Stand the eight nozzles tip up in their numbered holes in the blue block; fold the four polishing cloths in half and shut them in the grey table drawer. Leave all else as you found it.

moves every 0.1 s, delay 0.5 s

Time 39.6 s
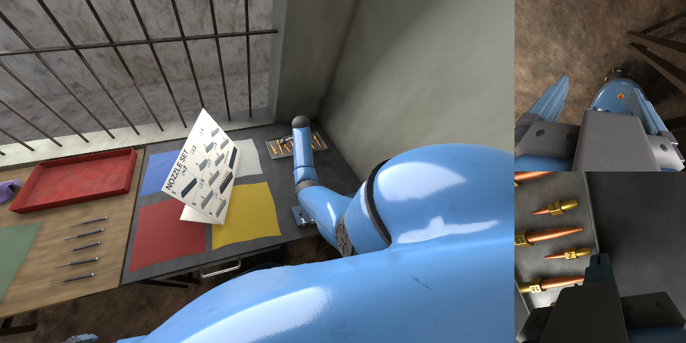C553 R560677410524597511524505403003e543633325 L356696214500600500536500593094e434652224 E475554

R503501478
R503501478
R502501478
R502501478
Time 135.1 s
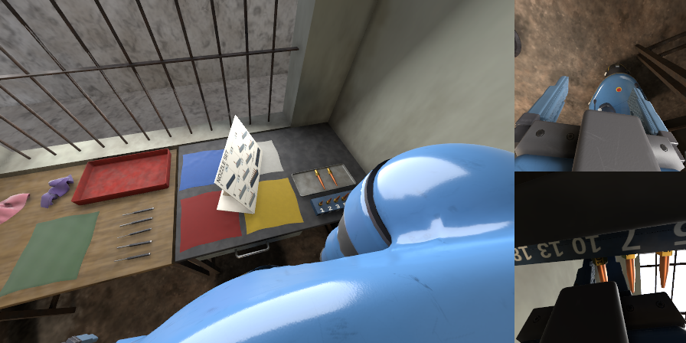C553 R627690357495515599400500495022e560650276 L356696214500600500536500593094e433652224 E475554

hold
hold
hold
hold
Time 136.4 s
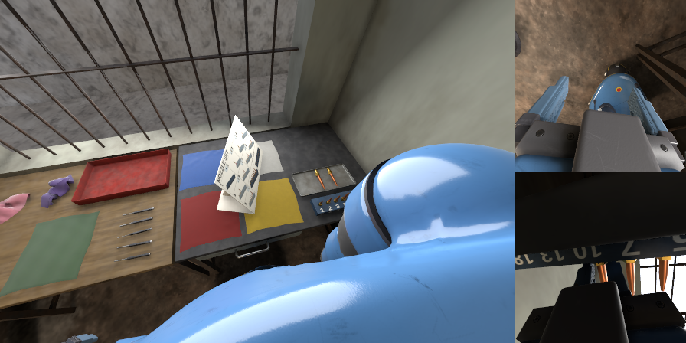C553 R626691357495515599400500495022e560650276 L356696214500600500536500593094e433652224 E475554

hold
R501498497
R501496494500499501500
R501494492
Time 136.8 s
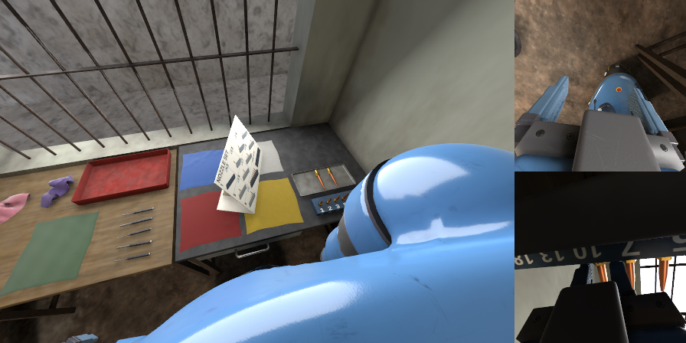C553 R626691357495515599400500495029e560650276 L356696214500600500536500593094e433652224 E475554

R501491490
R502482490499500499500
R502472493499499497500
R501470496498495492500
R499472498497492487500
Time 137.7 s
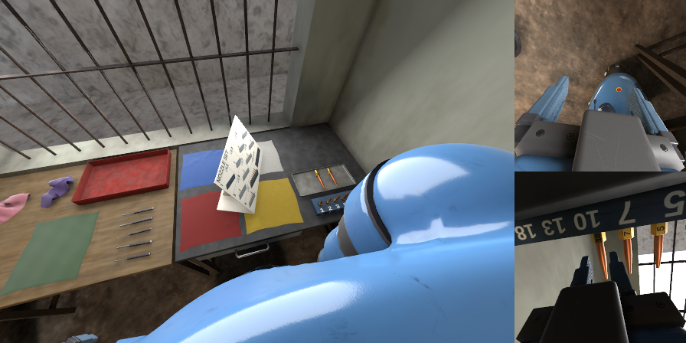C553 R627683352494517598400501493029e557651274 L356696214500600500536500593094e433652224 E475554

R495488507497489485500
R494490507498489485500
R494492508498489485500
R494492508498489485500
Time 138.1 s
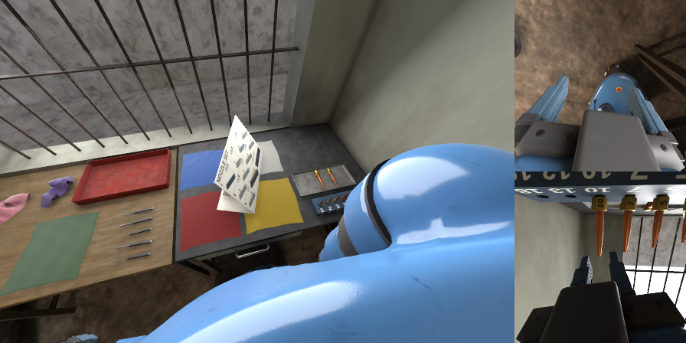C553 R627673352486523596404519482029e559651274 L356696214500600500536500593094e433652224 E475554

R494493508498489485500
R494495509499489485500
R494495510499489485500
R493497509499489486500
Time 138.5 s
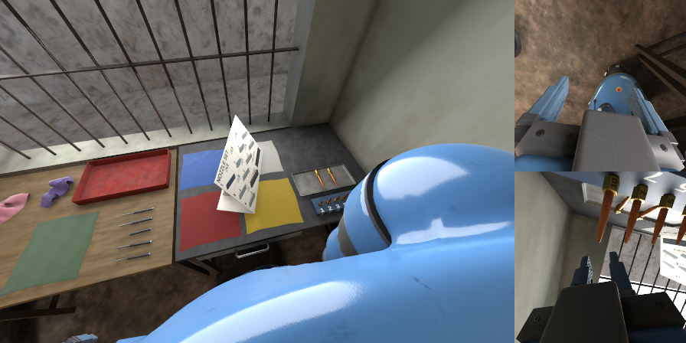C553 R624667355477533592417542464029e562650276 L356696214500600500536500593094e434652224 E475554

R494498509499488486500
R494498510500488486500
R494498510500488486500
R493499510499488486500
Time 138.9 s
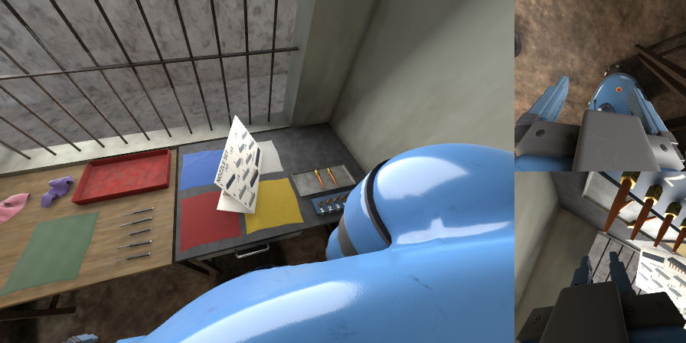C553 R621664359471542586436558450029e565649279 L356696214500600500536500593094e433652224 E475554

R493500510499488486500
R494500510500488486500
R494500510500487486500
R494502510500487486500
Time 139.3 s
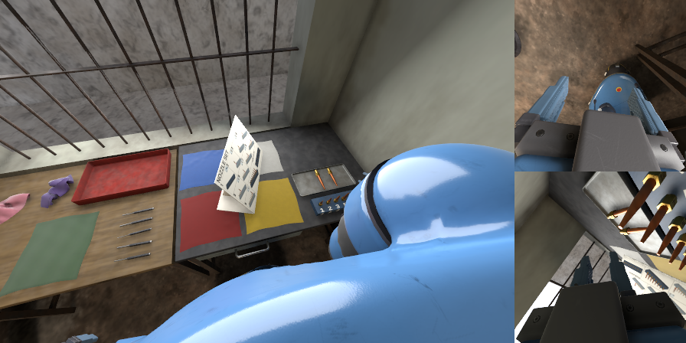C553 R619663363466550580460569440029e568647282 L356696214500600500536500593094e433652224 E475554

R494503510500487487500
R495502510500487487500
R494503510500487487500
R494504510500487487500
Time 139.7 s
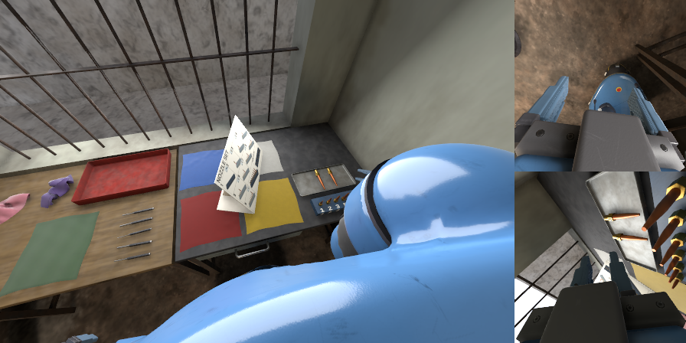C553 R616663368464558573488574434029e570646286 L356696214500600500536500593094e433652224 E475554

R495504510500487487500
R495504510500487487500
R494505510500487487500
R495505510499486488500
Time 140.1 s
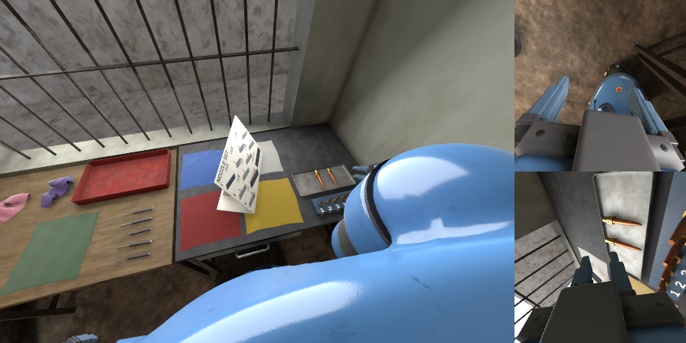C553 R613664372463566565517574435029e571644290 L356696214500600500536500593094e433652224 E475554

R495506510499486488500
R495507510500486488500
R495508510500486488500
R495507510499486488500
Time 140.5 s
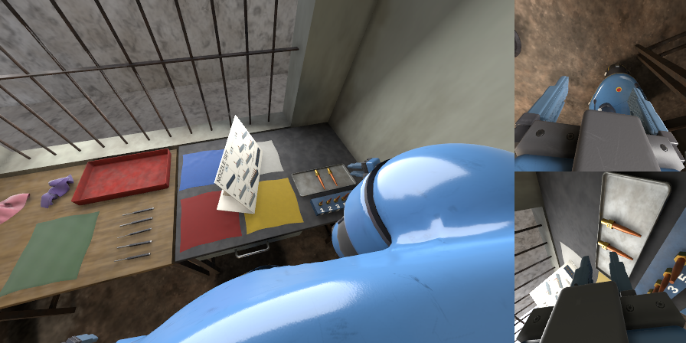C553 R611666377464574557544567441029e572643295 L356696214500600500536500593094e433652224 E475554

R496508509499486488500
R496510509499486488500
R496510509499486488500
R496510509499486488500
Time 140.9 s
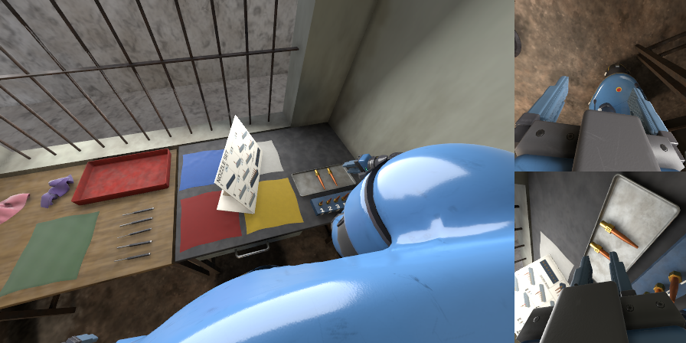C553 R608669382467581549568556453029e572642299 L356696214500600500536500593094e433652224 E475554

R496512509499485489500
R497513509499485489500
R497515508498485489500
R497517508498485488500
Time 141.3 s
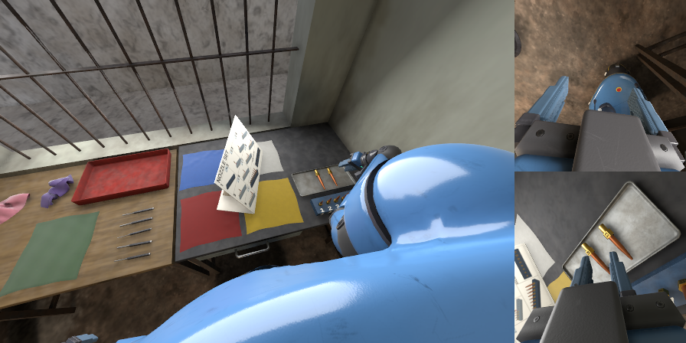C553 R606673386473587541586541469029e571640303 L356696214500600500536500593094e433652224 E475554

R498518507498486488500
R499519506498486489500
R499519505499488491500
R500517503499491493500
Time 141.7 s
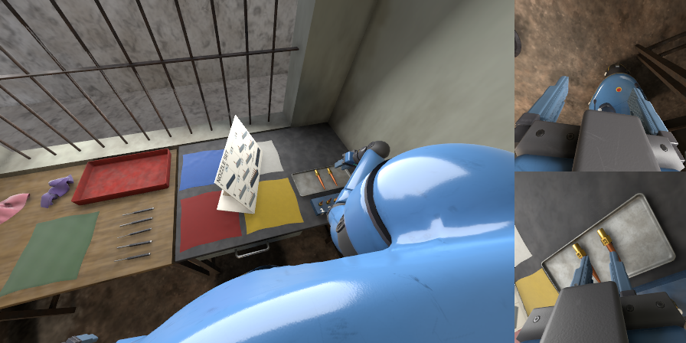C553 R605678390480592534596525489029e569639307 L356696214500600500536500593094e433652224 E475554

R500514501499493495500
R500509501499495497500
R500505500
hold
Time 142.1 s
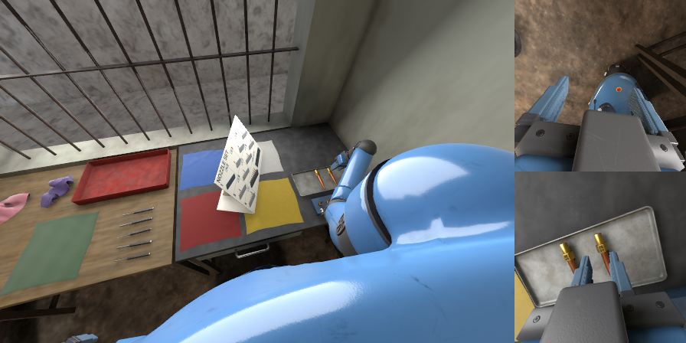C553 R604686393490596527599507511029e567638310 L356696214500600500536500593094e433652224 E475554

hold
hold
R499503498
R499506498
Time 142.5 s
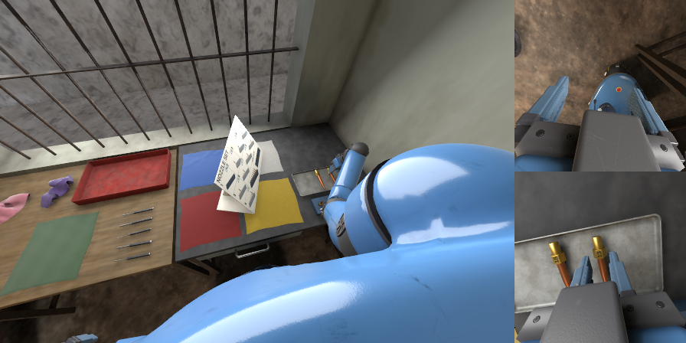C553 R604692394494597525598500522029e566638311 L356696214500600500536500593094e433652224 E475554

R500508498
R500508499
R500509500
R500509501
R500508500
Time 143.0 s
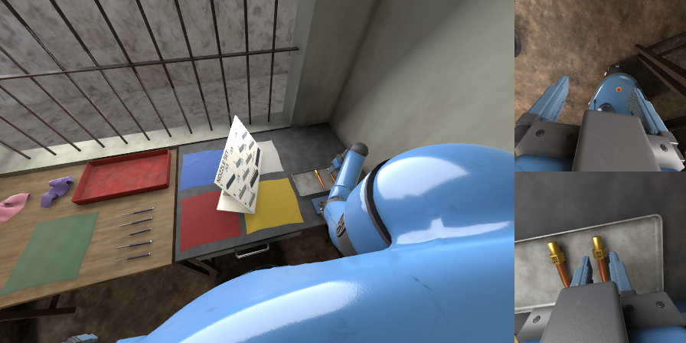C553 R604693394494597525597500523029e566638311 L356696214500600500536500593094e433652224 E475554

R500507500
R500506500
R500503500
hold
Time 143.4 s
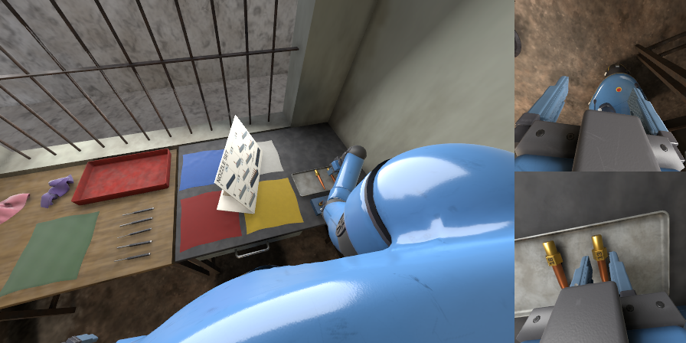C553 R604697393494597525597500523029e566639311 L356696214500600500536500593094e433652224 E475554

hold
R500500500500500500471
hold
hold
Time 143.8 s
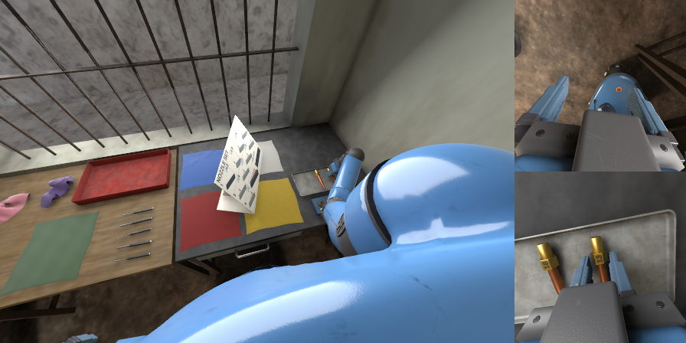C553 R604701394494597525597500523029e566638311 L356696214500600500536500593094e433652224 E475554

hold
hold
hold
hold
hold
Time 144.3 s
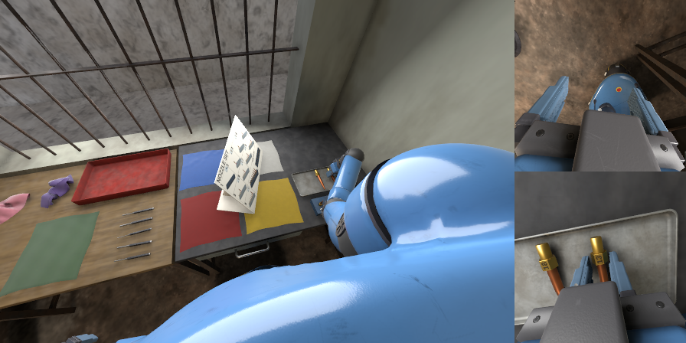C553 R604701394494597525597500523023e566638311 L356696214500600500536500593094e433652224 E475554

R500491500500503502500
R500481500501507504500
R501473499501511507500
R501470497501514510500
R502471497502515511500
R503475496502515511500
R504479495502515511500
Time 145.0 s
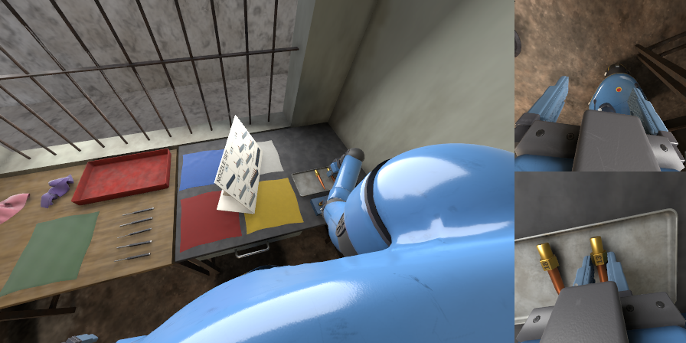C553 R603700393494597525598501521023e566638311 L356696214500600500536500593094e433652224 E475554

R505481495501515510500
R506483494501515510500
R506484494501515511500
R506485493501515512500
